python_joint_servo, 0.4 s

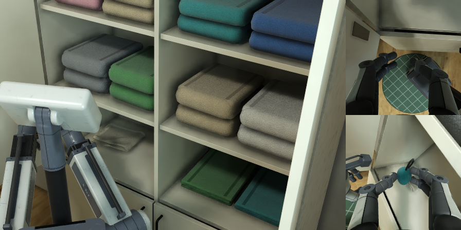R joints -26 125 5 -30 -71 79, 577 -44 1113, 87 -11 -48, 21 -81 55, 24, tips 0 -20 145, 12 21 146, -12 21 146. L joints -7 112 79 13 -94 55, 576 52 947, 26 -26 -93, -70 -71 0, 26, tips 0 22 145, 12 -21 147, -12 -21 147. Torso joints 472. Camera -979 -85 2026, 84 -20 -51, -21 -98 2
right.servo_j([-0.451, 2.178, 0.005, -0.527, -1.234, 1.385])
right.gripper.move(0.024)
right.move_thumb(0.000, -0.020, 0.145)
right.move_index(0.012, 0.021, 0.146)
right.move_middle(-0.012, 0.021, 0.146)
left.servo_j([-0.116, 1.952, 0.079, 0.234, -1.643, 0.958])
left.gripper.move(0.026)
left.move_thumb(0.000, 0.022, 0.145)
left.move_index(0.012, -0.021, 0.147)
left.move_middle(-0.012, -0.021, 0.147)
torso.move(0.472)

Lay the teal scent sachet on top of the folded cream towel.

right.servo_j([-0.318, 1.974, 0.031, -0.479, -1.185, 1.511])
right.gripper.move(0.010)
right.move_thumb(0.000, -0.012, 0.142)
right.move_index(0.012, 0.010, 0.142)
right.move_middle(-0.012, 0.018, 0.145)
left.move_index(0.012, -0.022, 0.147)
left.move_middle(-0.012, -0.022, 0.147)
